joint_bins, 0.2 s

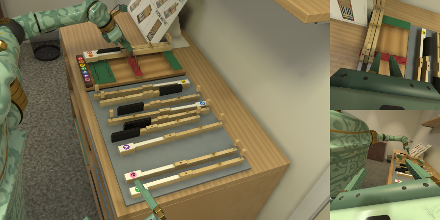R joints 58 35 -27 117 -73 87 -95, 395 -61 241, -41 91 -7, 83 41 38, 110. L joints 116 105 -94 86 -109 68 -24, 451 705 114, 59 16 -79, 26 -97 0, 24. Torso joints 186. Base. Camera 399 -382 814, 15 71 -69, 99 -12 10

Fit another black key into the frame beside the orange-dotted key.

128 128 128 128 128 128 129 255 124 127 129 156 111 127 163 56 127 128 128 128
